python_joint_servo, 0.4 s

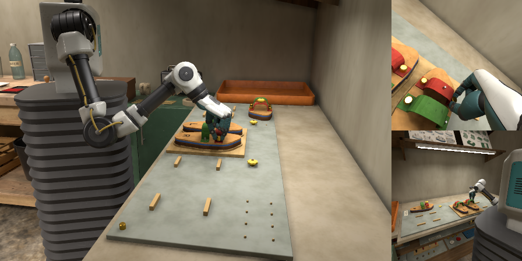R joints 10 21 120 7 -93 26, 455 -337 73, 0 1 -100, 94 -34 0, 1, tips 16 35 124, 16 57 126, 6 45 63, -10 42 56, -22 42 51. Torso joints 349. Base. Camera 227 -1283 429, 15 93 -33, 99 -16 -1
arm.servo_j([0.170, 0.364, 2.102, 0.118, -1.624, 0.461])
arm.gripper.move(0.001)
arm.move_thumb(0.016, 0.035, 0.124)
arm.move_index(0.016, 0.057, 0.126)
arm.move_middle(0.006, 0.045, 0.063)
arm.move_ring(-0.010, 0.042, 0.056)
arm.move_little(-0.022, 0.042, 0.051)
torso.move(0.349)
base.move(0.000, 0.000, 0.000)

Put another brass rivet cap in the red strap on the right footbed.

arm.servo_j([0.179, 0.370, 2.111, 0.125, -1.642, 0.464])
arm.gripper.move(0.007)
arm.move_thumb(0.015, 0.030, 0.124)
arm.move_index(0.015, 0.062, 0.126)
arm.move_middle(0.006, 0.045, 0.064)
arm.move_little(-0.021, 0.041, 0.051)
